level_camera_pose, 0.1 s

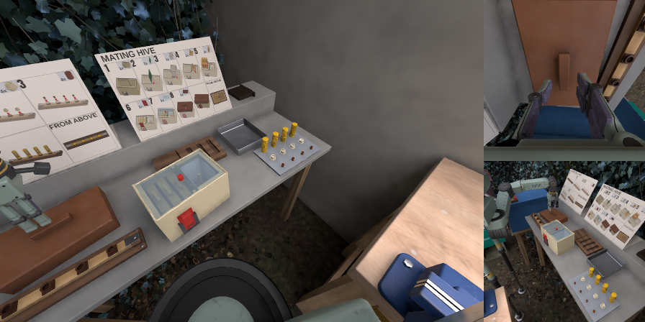R -535 424 209, -11 99 -11, 69 0 -72, 45. Base. Camera 548, 0 73 69, 100 0 0
R366606302489599489569500428045 B500500500

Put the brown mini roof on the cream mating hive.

R366611302
